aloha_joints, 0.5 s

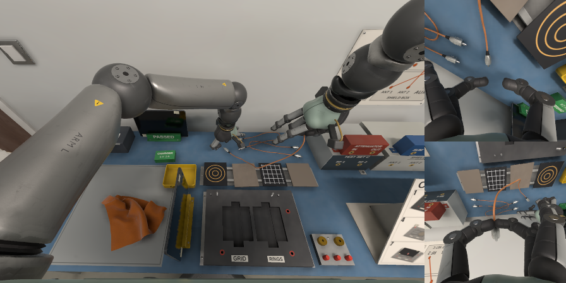R joints 142 53 -123 130 -75 15 73, 472 -263 294, 27 0 -96, 2 100 0, 0, tips 0 -10 129, 23 81 144, 0 7 131, -23 78 145. L joints 97 -7 -118 65 -65 5 111, 624 -49 70, 22 4 -98, -60 80 -10, 22, tips 0 21 129, 23 -103 129, 0 -19 131, -23 -103 129. Torso joints 727. Base. Head 0 49. Camera 133 -2 651, 66 0 -75, 0 -100 0
[1.697, -0.116, -2.058, 1.136, -1.133, 0.094, 1.945, 0.18, 0.000, 0.021, 0.129, 0.023, -0.103, 0.129, 0.000, -0.019, 0.131, -0.023, -0.103, 0.129, 2.485, 0.927, -2.142, 2.264, -1.306, 0.253, 1.278, 0.00, 0.000, -0.010, 0.129, 0.023, 0.081, 0.144, 0.000, 0.007, 0.131, -0.023, 0.078, 0.145, 0.727, 0.000, 0.000, 0.000, 0.001, 0.850]

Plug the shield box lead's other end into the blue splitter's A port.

[1.632, -0.204, -2.088, 0.988, -1.097, 0.103, 1.988, 0.18, 0.000, 0.021, 0.128, 0.023, -0.103, 0.129, 0.000, -0.019, 0.130, -0.023, -0.103, 0.129, 2.488, 0.925, -2.140, 2.262, -1.308, 0.259, 1.278, 0.00, 0.000, 0.001, 0.122, 0.023, 0.081, 0.144, 0.000, -0.010, 0.119, -0.023, 0.077, 0.145, 0.725, 0.000, 0.000, 0.000, 0.000, 0.850]
